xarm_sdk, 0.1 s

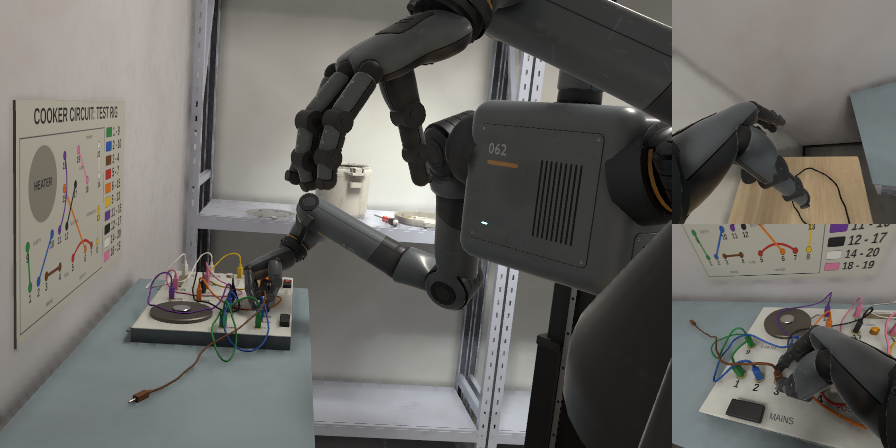R 242 -562 53, 30 56 -77, 81 -57 -11, 0, tips 12 36 123, 24 58 126, 6 45 63, -14 43 56. L 547 184 416, 0 0 -100, -100 0 0, 96, tips 17 13 122, 29 -106 123, 6 -107 125, -18 -107 121. Base. Camera 878 639 468, -55 -82 -17, -84 54 8
right.set_servo_cartesian([242.2, -561.7, 52.9, -171.9, -38.8, 49.5])
right.set_gripper_position(0)
right.move_thumb(11.8, 36.4, 123.0)
right.move_index(24.4, 57.8, 125.9)
right.move_middle(5.6, 45.1, 63.2)
right.move_ring(-13.6, 43.3, 56.1)
left.set_servo_cartesian([547.5, 184.0, 416.4, 180.0, 0.0, -90.0])
left.set_gripper_position(850)
left.move_thumb(16.9, 12.7, 121.9)
left.move_index(29.1, -106.0, 123.5)
left.move_middle(5.6, -106.9, 124.6)
left.move_ring(-18.0, -107.0, 121.0)
base.move(0.0, 0.0, 0.0)

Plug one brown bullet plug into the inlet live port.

right.set_servo_cartesian([241.7, -562.0, 51.8, -171.9, -38.7, 49.7])
right.set_gripper_position(5)
right.move_thumb(11.9, 34.9, 123.0)
right.move_index(24.4, 58.8, 125.9)
right.move_middle(5.6, 44.6, 63.8)
right.move_ring(-13.4, 42.7, 56.3)
left.set_servo_cartesian([547.5, 183.6, 416.3, 180.0, 0.0, -90.0])
